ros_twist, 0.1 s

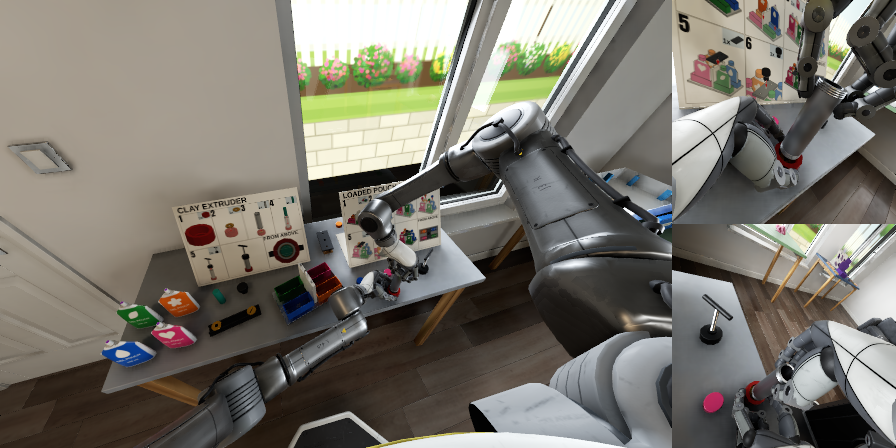R 498 -315 121, 0 0 -100, -71 -71 0, 23, tips 16 32 134, 26 70 135, 6 71 135, -11 47 60. L 501 -312 16, -21 -80 -57, -97 25 0, 26, tips 14 -20 134, 17 -75 136, 7 -48 68, -11 -47 60. Camera 137 -21 742, 70 -16 -69, -22 -98 0

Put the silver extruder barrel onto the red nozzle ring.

right_twist: {linear: {x: -0.005, y: -0.004, z: -0.016}, angular: {x: 0.00, y: 0.00, z: 0.00}}
right_gripper: {position: 0.008}
right_thumb: {thumb_x: 0.000, thumb_y: 0.000, thumb_z: 0.000}
right_index: {index_x: 0.000, index_y: 0.000, index_z: 0.000}
right_middle: {middle_x: 0.000, middle_y: 0.000, middle_z: 0.000}
right_ring: {ring_x: 0.000, ring_y: 0.000, ring_z: 0.000}
left_twist: {linear: {x: 0.000, y: 0.000, z: 0.000}, angular: {x: 0.00, y: 0.00, z: 0.00}}
left_gripper: {position: 0.011}
left_thumb: {thumb_x: 0.000, thumb_y: 0.000, thumb_z: 0.000}
left_index: {index_x: 0.000, index_y: 0.000, index_z: 0.000}
left_middle: {middle_x: 0.000, middle_y: 0.000, middle_z: 0.000}
left_ring: {ring_x: 0.000, ring_y: 0.000, ring_z: 0.000}
